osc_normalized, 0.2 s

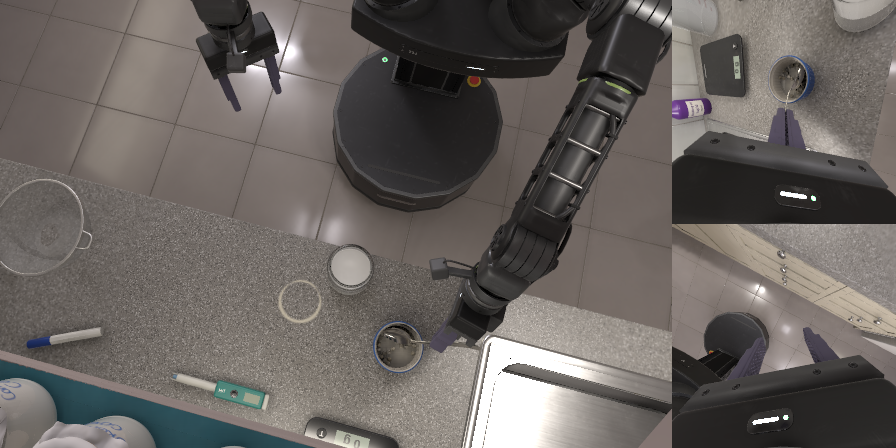R 432 -329 159, 14 11 -98, 65 -76 0, 66. L 760 83 97, 51 -14 -85, -82 21 -53, 2. Camera 799 -90 968, -21 -5 -98, -25 97 0

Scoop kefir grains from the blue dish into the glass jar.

[0.002, -0.003, -0.002, 0.000, 0.000, 0.000, -0.20, -0.007, -0.036, 0.017, 0.008, 0.067, 0.157, 1.00]
